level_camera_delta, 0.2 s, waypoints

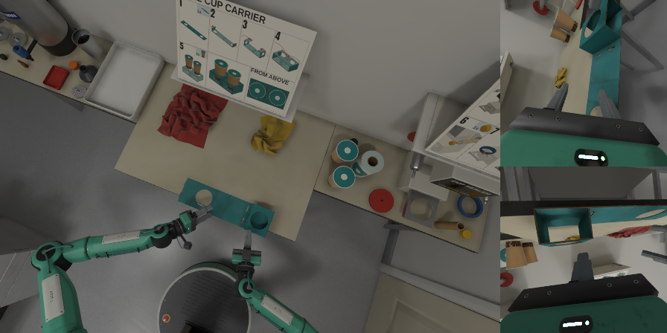R 0 1092 -71, 9 37 92, -100 3 8, 0. L -167 1105 16, 81 38 45, -19 89 -42, 60. Base. Camera 1973, 0 98 19, 100 0 0

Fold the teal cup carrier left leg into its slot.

R519497542478486501500 L478495497472483472510 B500500500
